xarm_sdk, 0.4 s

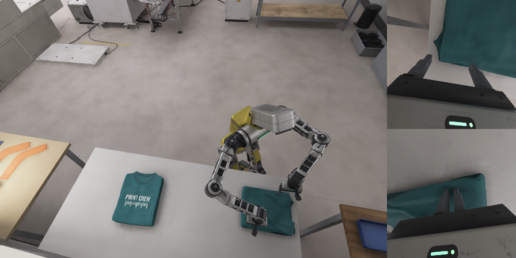R 453 -342 26, 3 -4 -100, -70 -71 0, 11. L 441 -53 88, 9 -2 -100, -70 -71 -5, 90. Base. Camera 493 -719 1391, -52 28 -81, 55 83 -6
right.set_servo_cartesian([453.3, -341.6, 25.5, 179.8, -2.9, -44.7])
right.set_gripper_position(88)
left.set_servo_cartesian([441.4, -53.2, 88.1, -177.1, -4.2, -45.0])
left.set_gripper_position(696)
base.move(0.0, 0.0, 0.0)

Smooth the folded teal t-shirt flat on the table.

right.set_servo_cartesian([441.0, -354.4, 25.1, 179.7, -2.9, -44.7])
